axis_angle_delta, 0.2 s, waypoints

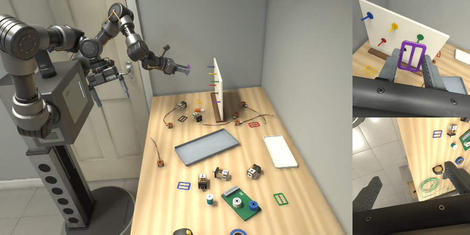R 370 -186 388, 21 -26 -94, 98 3 21, 110. L 661 207 311, 87 24 -43, 27 -96 0, 39. Base. Camera 686 -1079 879, -7 83 -56, 99 1 -11

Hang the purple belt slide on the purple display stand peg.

right position: 0.1 0.0 0.0; rotation: 0.02 1.00 0.08 0.1
left position: 1.3 -0.8 -3.5; rotation: 0.03 -0.34 -0.94 3.0; gripper: 2.9
base: 0.0 0.0 0.0
